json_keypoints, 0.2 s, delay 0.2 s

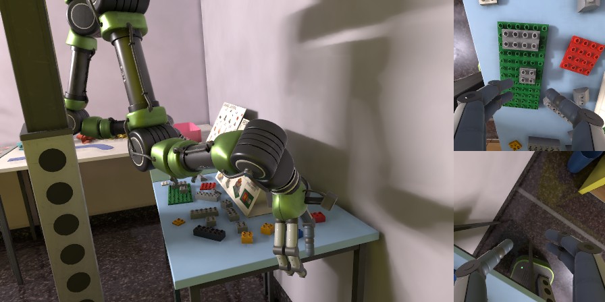R 248 -652 143, 7 -19 -98, -90 -43 1, 52, tips 0 -35 145, 12 34 146, -12 34 146. L 316 90 66, -5 2 -100, 93 -37 -5, 52, tips 0 35 145, 12 -33 147, -12 -33 147. Base. Camera -111 -1032 492, 47 84 -26, 86 -50 -6
{"right": {"points": [238.9, -629.4, 260.2, 280.3, -636.8, 142.2, 215.3, -667.6, 143.2], "thumb": [0.0, -35.2, 145.3], "index": [11.5, 33.7, 146.5], "middle": [-11.5, 33.8, 146.4]}, "left": {"points": [321.9, 87.1, 186.1, 349.1, 76.5, 64.4, 282.8, 103.2, 68.3], "thumb": [0.0, 35.2, 145.1], "index": [11.5, -33.4, 146.7], "middle": [-11.5, -33.5, 146.5]}, "base": [0.0, 0.0, 0.000]}

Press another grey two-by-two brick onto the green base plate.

{"right": {"points": [239.5, -629.4, 259.9, 281.0, -636.7, 141.9, 215.7, -667.7, 143.0], "thumb": [0.0, -35.2, 145.1], "index": [11.5, 34.4, 146.5], "middle": [-11.5, 34.4, 146.4]}, "left": {"points": [329.9, -27.0, 201.5, 358.7, -38.4, 80.1, 291.8, -12.0, 83.1], "thumb": [0.0, 35.5, 145.1], "index": [11.5, -33.7, 146.7], "middle": [-11.5, -33.9, 146.6]}}
